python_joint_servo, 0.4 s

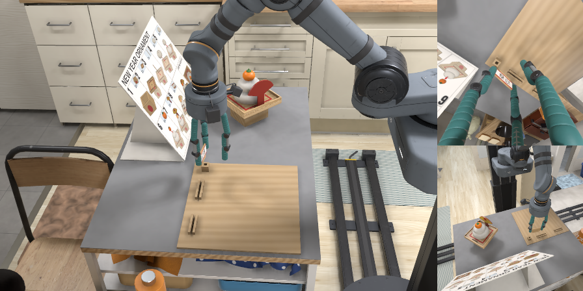R joints -12 20 41 101 -11 44 -101, 599 -18 98, 1 0 -100, -99 15 -1, 65. Torso joints 863. Camera 437 951 892, 11 -78 -62, -99 -10 -5
arm.servo_j([-0.218, 0.355, 0.717, 1.755, -0.195, 0.770, -1.766])
arm.gripper.move(0.065)
torso.move(0.863)

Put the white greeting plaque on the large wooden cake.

arm.servo_j([-0.215, 0.520, 0.671, 1.682, -0.239, 0.915, -1.375])
arm.gripper.move(0.063)
